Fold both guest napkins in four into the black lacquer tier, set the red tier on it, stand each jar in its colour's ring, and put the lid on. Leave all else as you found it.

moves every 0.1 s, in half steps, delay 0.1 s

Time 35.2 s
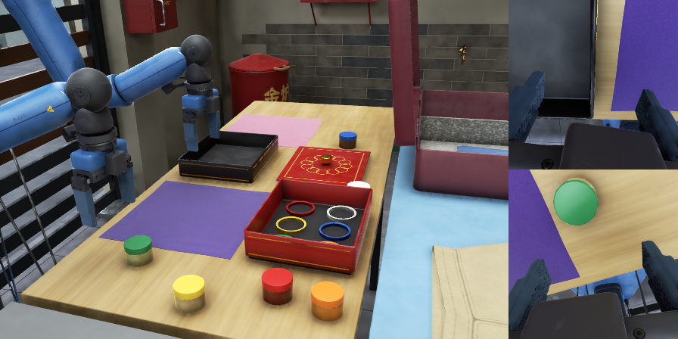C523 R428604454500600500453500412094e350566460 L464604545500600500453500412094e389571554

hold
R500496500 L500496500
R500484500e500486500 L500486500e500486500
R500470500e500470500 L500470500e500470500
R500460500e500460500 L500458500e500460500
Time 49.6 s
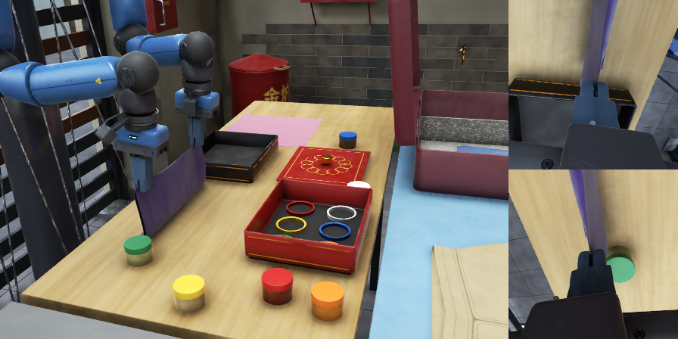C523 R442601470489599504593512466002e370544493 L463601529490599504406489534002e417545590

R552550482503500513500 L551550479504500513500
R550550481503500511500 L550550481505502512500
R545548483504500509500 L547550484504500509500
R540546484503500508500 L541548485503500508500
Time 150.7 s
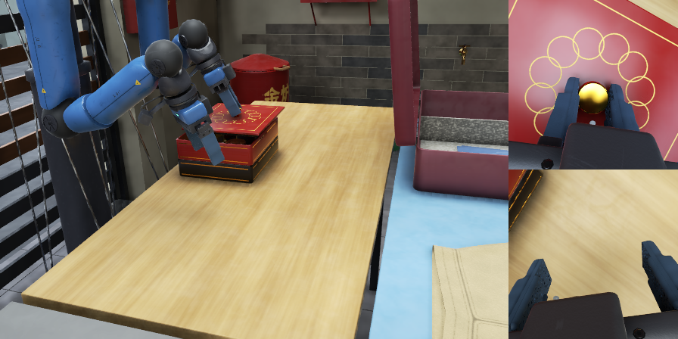C523 R471596504530594516546501411093e388577522 L483593572544590499497500400029e421575636

hold
hold
hold
L498508499500502500500
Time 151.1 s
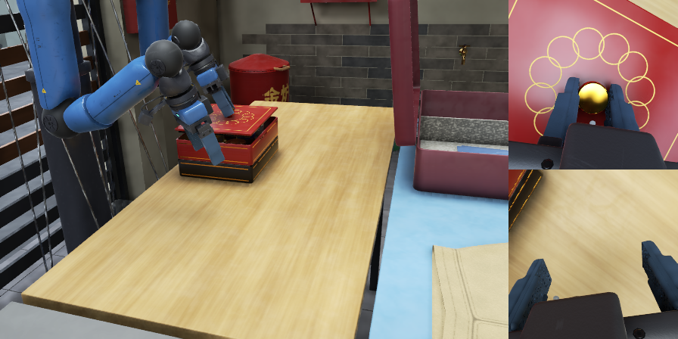C523 R472596503530594516546501411093e388577522 L481593572544590499497500400029e421575636

L499520497
L499522497
L500516500
R500500500 L500512500
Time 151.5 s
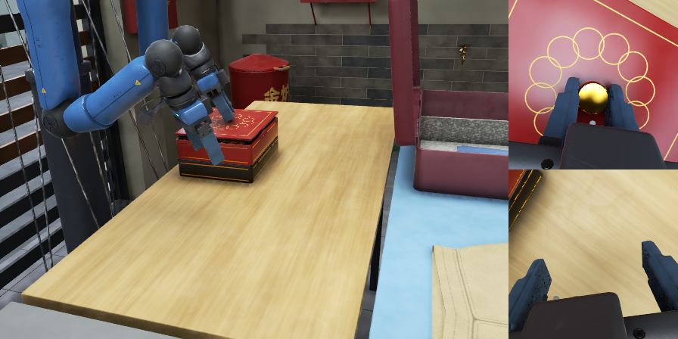C523 R471596503530594516546501411093e388577522 L481597572543590498496500400029e420575638

L500510500
hold
L497500501
hold
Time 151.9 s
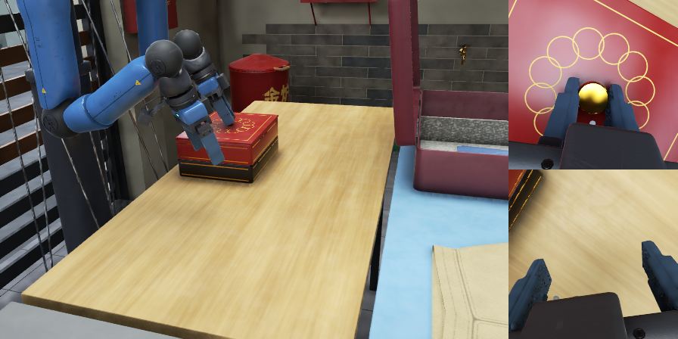C523 R472596503530594516546501411093e388577522 L481599572544590498496500400029e420574639

hold
L500502500500500500521
hold
hold
hold
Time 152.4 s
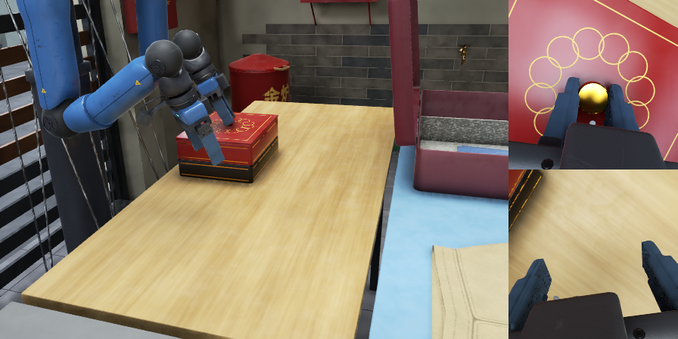C523 R471596504530594516546501411093e388577522 L481599572544590498496500400039e420574639

hold
hold
L500496500
L502474501
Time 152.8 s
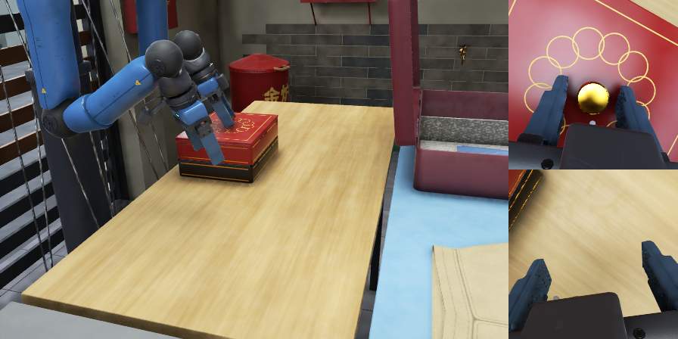C523 R471596503530594516546501411093e388577522 L481599572544590498496500400050e420574639

L508456506500504500540
L533464528500518500540
L559480551500534500540
L570492561500540500540
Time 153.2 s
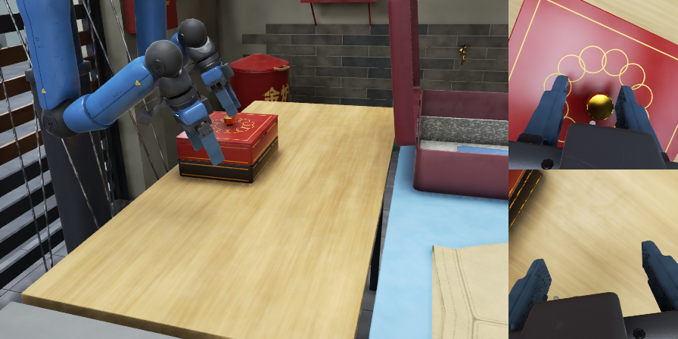C523 R472596503530594516546501411093e388577522 L488592578543590492482500402054e416574637

L572500562500540500540
L570504561501538498500
L574508561501540498500
L579508565501544498500
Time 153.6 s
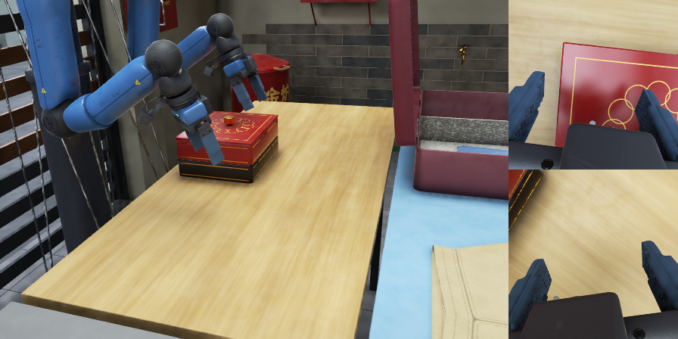C523 R471596503530594516546501411093e388577522 L504592592538590479453500412094e413575626

L584508573500546500500
L591508581500550500500
L594508584501552498500
L590508583501552498500
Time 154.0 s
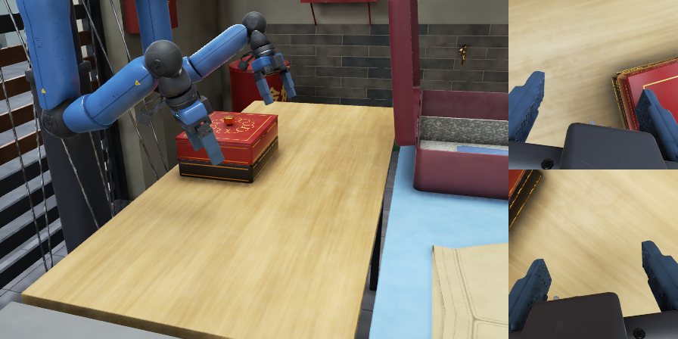C523 R471596503530594516546501411093e388577522 L523594609528590466424499435094e435577622

L576506571503544499500
L553502550503530499500
L530502529501518498500
L510500512
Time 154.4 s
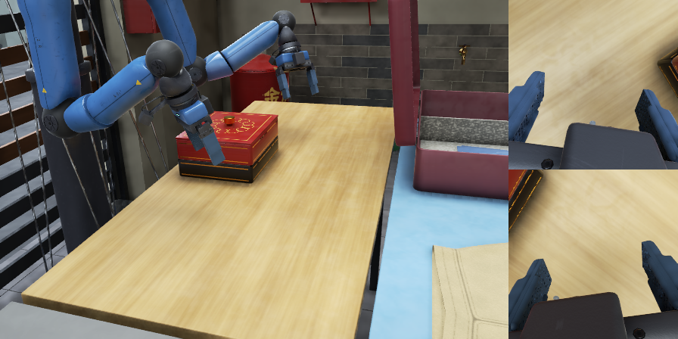C523 R472596504530594516546501411093e388577522 L536596621519590460410499457094e453574627

hold
hold
hold
hold
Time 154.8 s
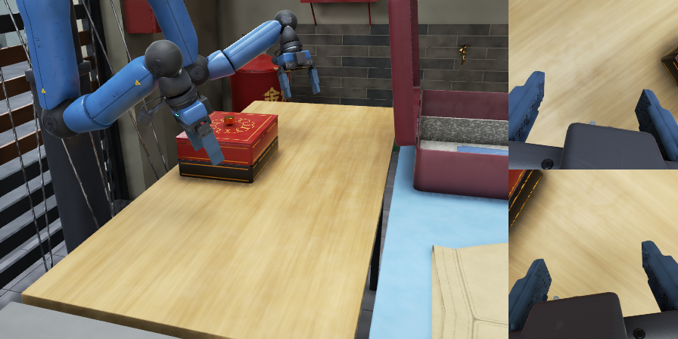C523 R471596503530594516546501411093e388577522 L536595621519590460410500457094e453573627

hold
hold
hold
hold
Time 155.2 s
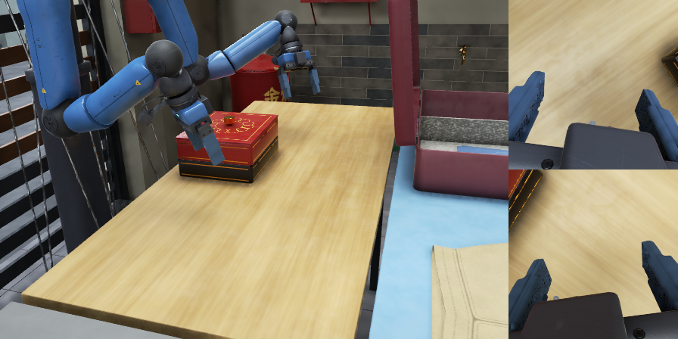C523 R472596503530594516546501411093e388577522 L536595621519590460410500457094e453573627

hold
hold
hold
hold
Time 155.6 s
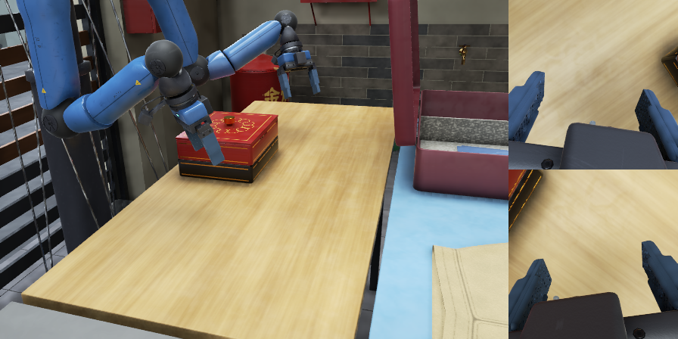C523 R472596503530594516546501411093e388577522 L536595621519590460410500457094e453574627

done
